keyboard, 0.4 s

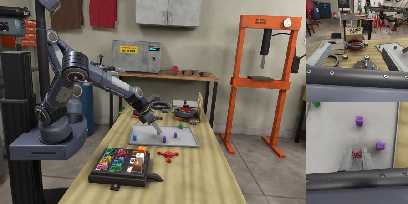R 49 424 1096, 58 80 14, 23 0 -97, 17. L -208 207 1551, 97 7 -25, -25 6 -97, 110. Base. Camera 472, 1 25 97, 100 -5 0

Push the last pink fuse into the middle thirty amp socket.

R> a37 r29 s64 e5 x17
